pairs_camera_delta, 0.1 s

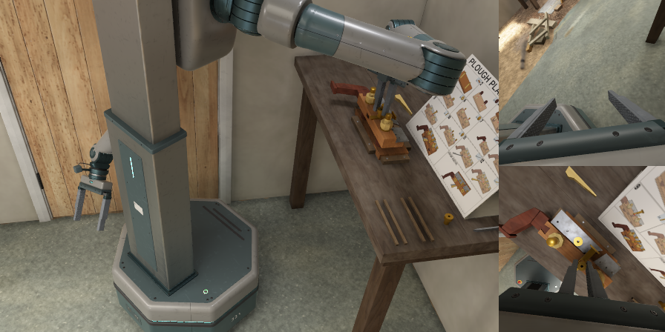R 408 -177 1592, -3 74 68, 70 50 -51, 20. L -593 208 1899, -21 98 6, -80 -21 57, 128. Base. Camera 1845, 3 -74 -67

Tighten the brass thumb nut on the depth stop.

R: position x=+1 y=+0 z=+0 rotation rx=-1.3 ry=+26.5 rz=+24.3 grip=-20 | L: position x=+0 y=+0 z=+0 | base forward=+0 left=+0 turn_left=+0.0
